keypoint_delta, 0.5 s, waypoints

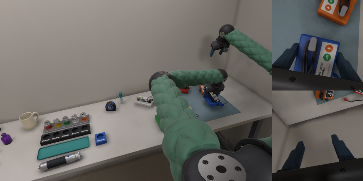R 526 557 1279, -3 89 46, -98 6 -17, 60. L 454 782 1089, -3 93 36, 100 1 6, 79. Camera 845, -4 54 84, 100 8 0

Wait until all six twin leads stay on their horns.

R501500500 L492530436488499499510500499
